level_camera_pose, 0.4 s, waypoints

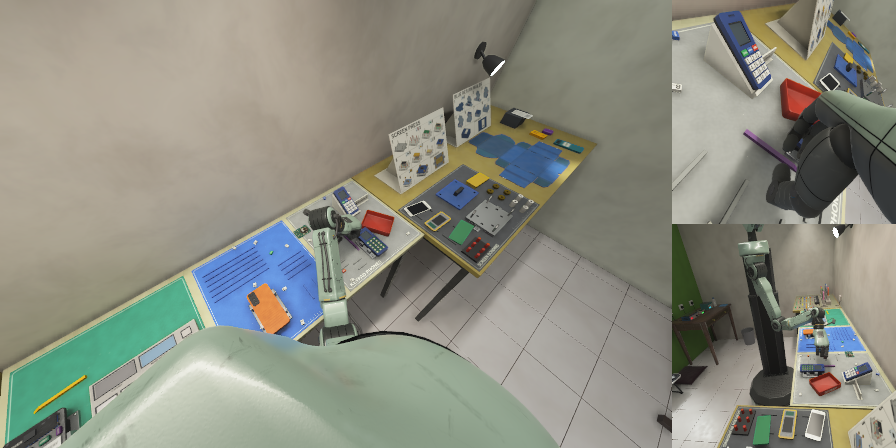R 33 750 520, -2 100 -2, 73 3 68, 9, tips 22 36 129, 24 76 131, 8 52 89, -13 48 80. Base. Head 40 52. Camera 805, 0 78 62, 100 0 0
R508687380498600498573503568009t500500500i500500500m500500500r500500500 B500500500 E500500

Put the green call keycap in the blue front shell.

R473690375499600498559502581008t500501500i499500500
